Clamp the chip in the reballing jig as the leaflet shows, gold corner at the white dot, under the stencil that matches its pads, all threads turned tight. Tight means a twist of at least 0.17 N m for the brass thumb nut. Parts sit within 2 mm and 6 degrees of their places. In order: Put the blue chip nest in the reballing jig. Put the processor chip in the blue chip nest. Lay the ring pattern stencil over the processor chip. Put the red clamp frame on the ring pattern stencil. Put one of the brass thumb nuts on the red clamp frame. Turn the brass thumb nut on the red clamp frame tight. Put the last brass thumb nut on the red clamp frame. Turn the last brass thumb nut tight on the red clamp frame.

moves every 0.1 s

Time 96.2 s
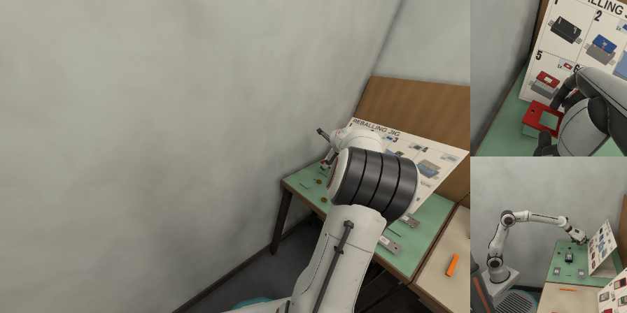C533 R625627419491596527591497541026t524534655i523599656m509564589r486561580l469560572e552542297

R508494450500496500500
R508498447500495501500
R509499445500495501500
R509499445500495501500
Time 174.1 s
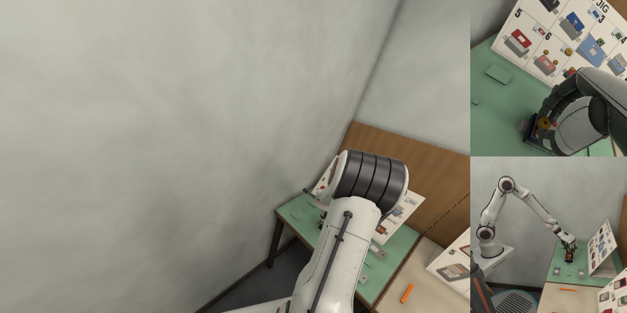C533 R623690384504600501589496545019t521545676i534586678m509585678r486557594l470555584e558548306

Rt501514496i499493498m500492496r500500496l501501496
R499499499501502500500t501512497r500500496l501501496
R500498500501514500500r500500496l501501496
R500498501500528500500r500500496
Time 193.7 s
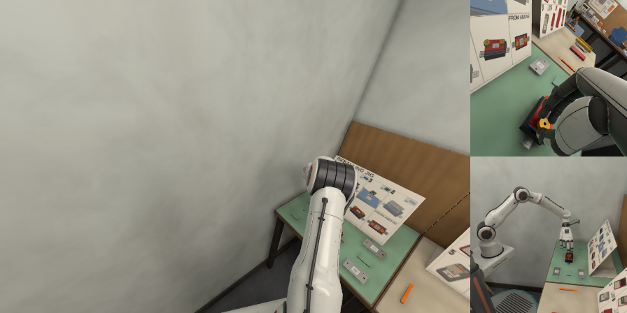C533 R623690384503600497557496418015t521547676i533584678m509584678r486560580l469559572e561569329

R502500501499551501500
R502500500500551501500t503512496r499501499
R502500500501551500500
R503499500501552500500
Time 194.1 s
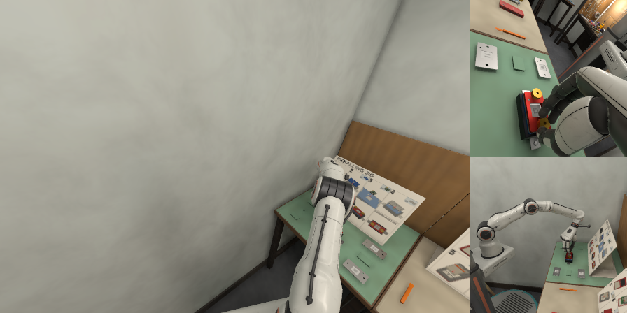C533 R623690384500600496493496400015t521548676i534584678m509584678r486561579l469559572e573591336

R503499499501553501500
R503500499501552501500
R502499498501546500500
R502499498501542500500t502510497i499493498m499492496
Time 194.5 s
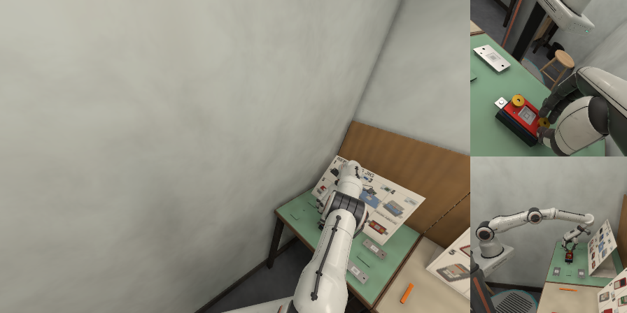C533 R624690384498600496421496439015t522548675i534585678m509584678r486561579l469559572e585604332

R501499498501532501500t501505499i499497499m500496498
R501498498502520501500t499500500i500501500m500501500
R501498498502510500500t500499500
Ri500502500m500502501
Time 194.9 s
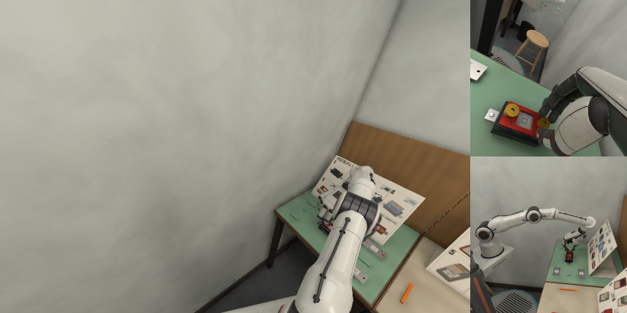C533 R624690384496600498407496462018t521546676i534586678m509586678r486561579l469559572e589600328

R501499499501492500500t500498500i500502500m500502500
R500499499501478500500i500503500m500502500
R499499500501466500500t500499500
R499499500500459499500t500501500i500501500m500501500
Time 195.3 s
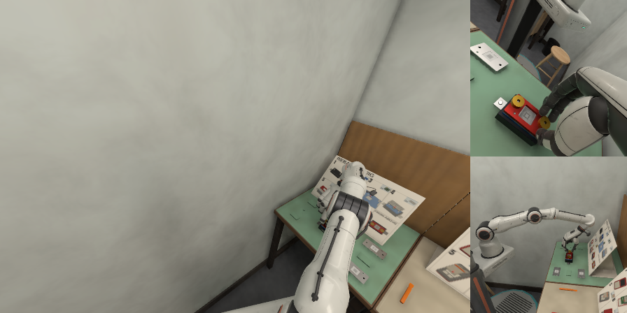C533 R624690384496600499422496437022t521545676i534589678m509588679r486561579l469559572e586603331

R498500500499455499500r501500500l499500500
R498499499499451499500
R497499499499447499500
R497498499499447499500m501499499
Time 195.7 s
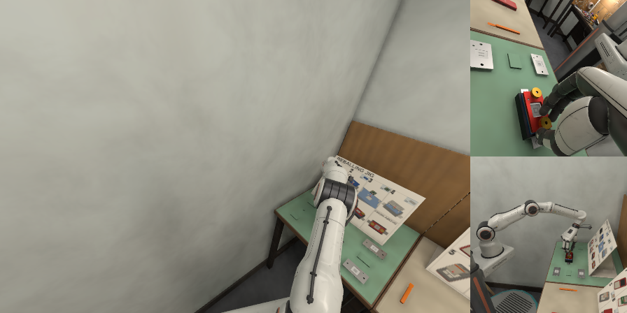C533 R624690384498600498485497401022t521546676i534589678m509589679r487561579l468559572e575593335

R498498499499447498500r499500500l501500500
R498497499499448498500t500499500m500502500r499499502l502498503
R497497499499449499500
R497497498500449499500r500499502l501500502
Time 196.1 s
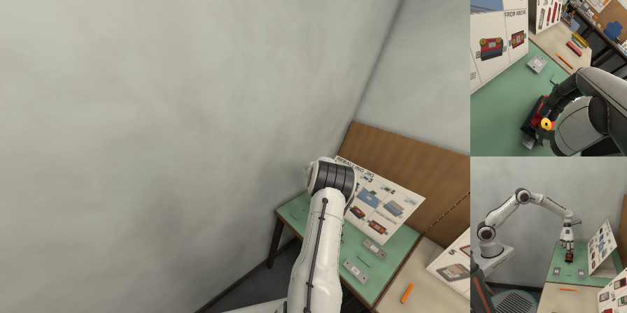C533 R624690384502600497568497427024t521545676i534589678m509591678r486560582l469557574e563572330

R498498498500449499500r500499502l500500501
R498498497500450499500
R498498497501451499500t500501500r500500501
R498498497501452499500
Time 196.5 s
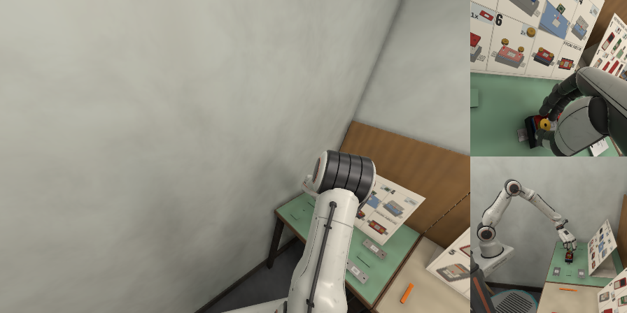C533 R624690384504600499600496495025t522544676i534589678m509591679r486559583l469558575e557555317

R498499497501452500500t499502500
R497499497501460501500t499498500i500495500m500494499r500498511l501498510
R497499496501475501500
R498499498501488500500i500495500m500494499
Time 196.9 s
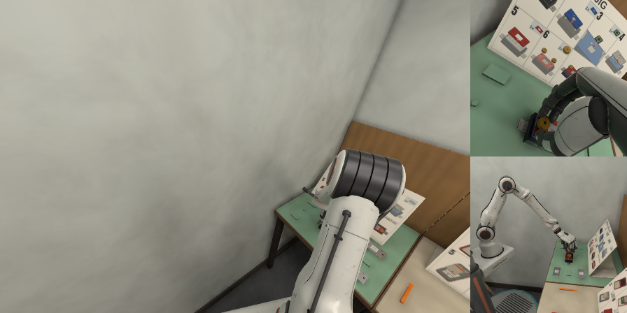C533 R623690384503600501590497543023t521542676i534586678m509587678r486557593l469555584e558548307

Rt500500501i500499500m500499500r500500502
Rt500505499i499498499m500498499r500500499l501500499
R499499499501500500500t501510498i499496498m500496498r500500496l501501496
Rt501514496i498493498m499493497r500500496
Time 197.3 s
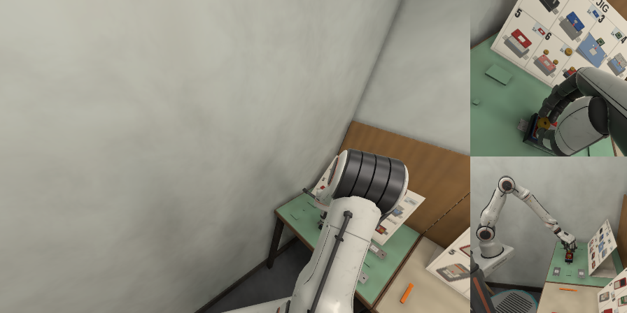C533 R623690384504600502589496545017t522547675i534585678m509586678r486557591l470556582e558548306

Ri499493498r500500496l501501496
R499499499t501510497i499492498m499493497r500500496l501501496
R500499500500507500500r500500496
R500499500500521500500r500501496l500501497
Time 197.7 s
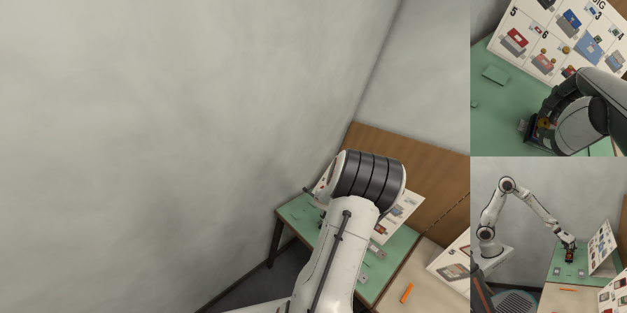C533 R623690384503600502593496537015t521547675i534583678m508584677r486557586l470557578e558548307

R500499501500534500500t501511497m500494498r500501496l500501497
R500499501500542499500r500501496l500501497
R500499501499547499500
R500499501499549500500t502513497r499501497l500501497
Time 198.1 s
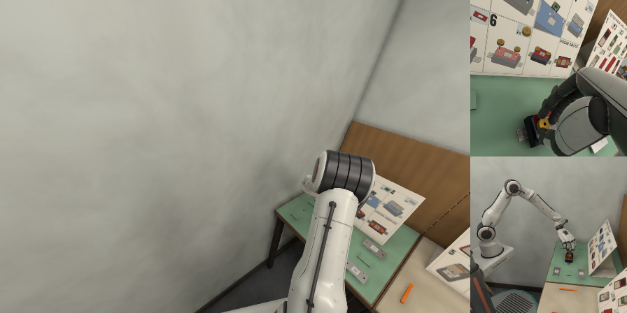C533 R624690384504600500598496482015t521547676i534582678m508583677r486558583l470558575e557555317

R501499501499550500500
R501499501499550500500
R501500501499551501500r500502499l500500499
R501500501499551501500
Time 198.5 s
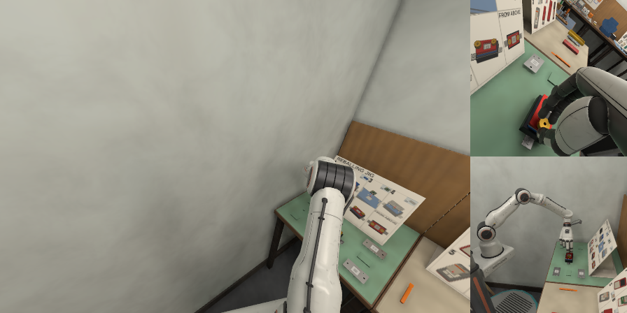C533 R623690384502600497549496413014t520548676i534582678m508584677r486559580l469559572e562572330

R502500500500551501500
R502500500500551500500t503512497r499502499
R502500499500551500500
R502500499501552501500
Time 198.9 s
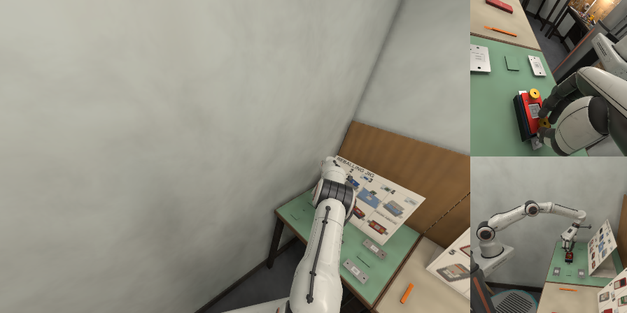C533 R624690384500600495473495404014t520548676i534583678m508584677r485561579l469559572e575594336

R502500499501553501500
R502500498501549501500
R502500498501544500500
R501500498501538500500t502507498i499495499m500496499
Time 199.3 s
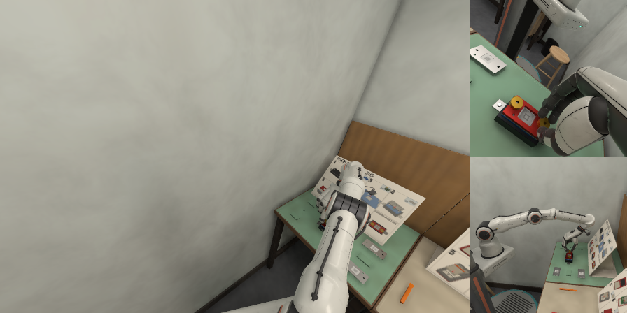C533 R624690384498600496421496439014t521549676i534584678m508584677r485561579l469559572e586605332

R501499498502527501500t501502500i500498500m500499500
R501499498502515501500t500499500i500501500m500501500
R500500498502506500500t500499500i500502500m500501500
R500500499502499500500t500499500i500502500m500502500
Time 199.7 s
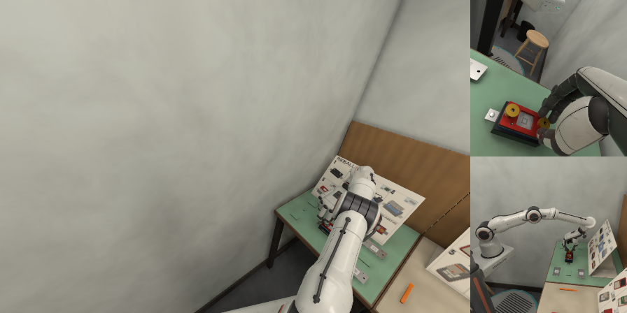C533 R624690384496600498408496462018t520546676i534585678m508586678r485561579l469559572e589600328

R500499500501485500500t500498500i500503500m500503500
R500499500500472500500m500503500
R499500501500463499500
R498500500500457499500
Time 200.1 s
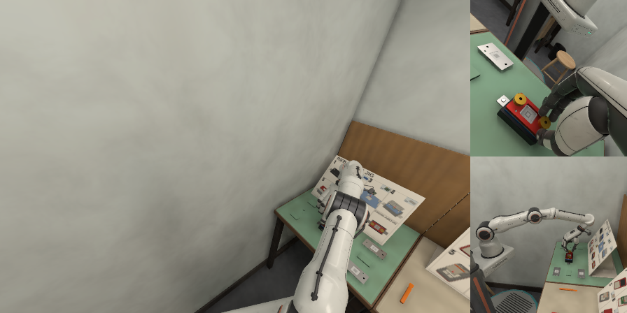C533 R624690384497600498433497425023t520545676i535588678m508589678r485561579l469559572e585604332

R497500500499452499500
R498499499499448499500r501500500l499500500
R498498499499447499500m500500499
R497497499499448499500
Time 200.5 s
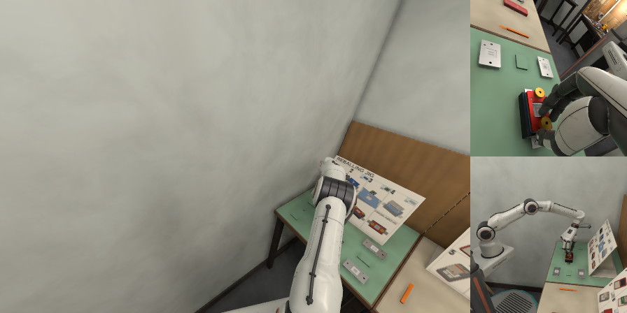C533 R624691384499600497505497400023t520545676i535588678m508589677r486561579l467559572e573590335

R497497499499448498500
R497497499499448498500i500502500m500500501r499497503l502498503
R498497498500449499500t501499500i499502500m500501501r500495505l501499504
R498498498500448499500r499499507l502497508
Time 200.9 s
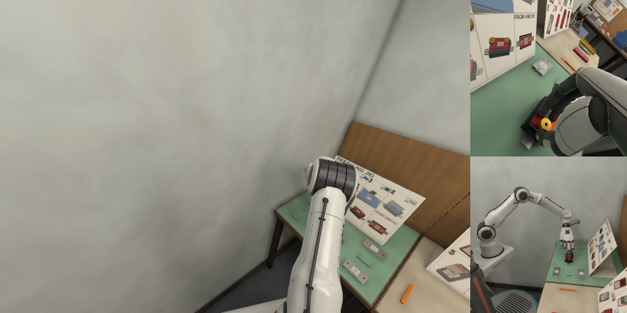C533 R624691384502600497575497434025t521544676i534590678m508590678r486557583l468558575e562569329

R498498498500450499500t501499500r500499505l501499505
R498498498500451499500l501500504
R498498498501450499500r500500503l501500502
R498498497501450500500r500500503l501500502
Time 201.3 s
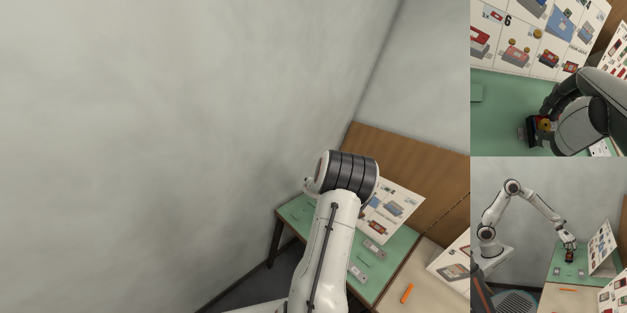C533 R624690384504600499600496504026t522543676i534590678m508590678r486558589l469557581e557554316

R498499497501454500500t500499500i500497500m501497500r500500506l501499504
R497499497501468500500i500494500m501495500
R497499497501482501500
Ri500494500m500495500r500500501
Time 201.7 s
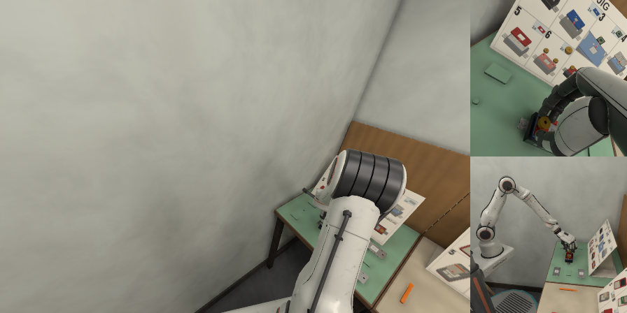C533 R623690384503600501589497545023t521542676i534586679m509587678r486557594l470556584e558548307

R499499499501499500500t500502500i500498499m500499499
Rt500507499i499496498m499497498r500500498l500500498
Rt501512497i499494497m499495497r500500496l500500496
Rt501513496i498492497m499493497r500500496l501501496
